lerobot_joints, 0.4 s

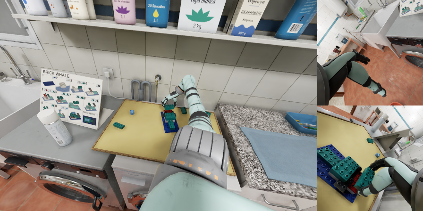R joints -3 58 58 57 120 -130 -36, 229 -702 940, 0 0 -100, 85 53 0, 59, tips 13 2 105, 20 73 105, 5 74 105. L joints 76 55 -53 106 90 -105 96, 541 148 1095, 0 0 -100, -100 0 0, 81, tips 13 10 103, 18 -89 104, 3 -90 105. Torso joints 290. Base. Head -66 36. Camera 69 -82 1432, 28 -74 -61, -91 -41 7
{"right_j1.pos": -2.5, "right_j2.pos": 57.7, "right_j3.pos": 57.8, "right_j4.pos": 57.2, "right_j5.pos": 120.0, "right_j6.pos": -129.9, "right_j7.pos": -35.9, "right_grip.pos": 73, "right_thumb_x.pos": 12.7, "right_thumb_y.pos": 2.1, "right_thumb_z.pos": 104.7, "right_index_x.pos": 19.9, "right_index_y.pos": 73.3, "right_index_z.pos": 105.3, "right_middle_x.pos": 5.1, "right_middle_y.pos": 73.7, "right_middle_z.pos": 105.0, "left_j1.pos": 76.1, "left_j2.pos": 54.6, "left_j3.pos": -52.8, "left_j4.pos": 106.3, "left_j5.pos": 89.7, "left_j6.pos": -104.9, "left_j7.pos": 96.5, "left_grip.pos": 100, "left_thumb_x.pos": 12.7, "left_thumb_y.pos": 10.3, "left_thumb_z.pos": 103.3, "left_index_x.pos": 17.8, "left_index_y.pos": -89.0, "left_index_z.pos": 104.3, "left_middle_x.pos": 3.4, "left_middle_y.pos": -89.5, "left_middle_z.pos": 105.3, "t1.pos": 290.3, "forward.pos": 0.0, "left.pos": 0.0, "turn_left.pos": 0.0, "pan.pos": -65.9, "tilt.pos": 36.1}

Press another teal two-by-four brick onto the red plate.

{"right_j1.pos": -2.0, "right_j2.pos": 57.2, "right_j3.pos": 57.3, "right_j4.pos": 56.9, "right_j5.pos": 118.2, "right_j6.pos": -128.8, "right_j7.pos": -35.9, "right_grip.pos": 55, "right_thumb_x.pos": 13.7, "right_thumb_y.pos": 16.2, "right_thumb_z.pos": 104.8, "right_index_x.pos": 19.2, "right_index_y.pos": 65.1, "right_index_z.pos": 105.3, "right_middle_x.pos": 5.0, "right_middle_y.pos": 67.8, "right_middle_z.pos": 104.4, "left_j1.pos": 76.2, "left_j2.pos": 54.6, "left_j3.pos": -52.8, "left_j4.pos": 106.3, "left_j5.pos": 89.7, "left_j6.pos": -104.9, "left_j7.pos": 96.5, "left_grip.pos": 100, "left_thumb_x.pos": 12.7, "left_thumb_y.pos": 10.3, "left_thumb_z.pos": 103.3, "left_index_x.pos": 17.8, "left_index_y.pos": -89.0, "left_index_z.pos": 104.3, "left_middle_x.pos": 3.4, "left_middle_y.pos": -89.5, "left_middle_z.pos": 105.2, "t1.pos": 290.3, "forward.pos": 0.0, "left.pos": 0.0, "turn_left.pos": 0.0, "pan.pos": -65.9, "tilt.pos": 36.0}
